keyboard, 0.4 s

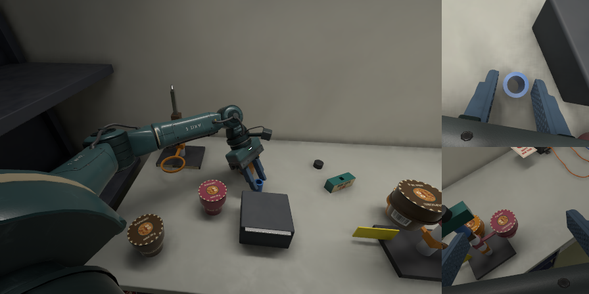R 542 137 75, 42 57 71, 86 0 -51, 110. L 110 438 428, 42 84 -34, -64 1 -77, 38. Base. Head 35 36. Camera 1339, 0 59 81, 100 0 0

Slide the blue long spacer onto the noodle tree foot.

L> x38
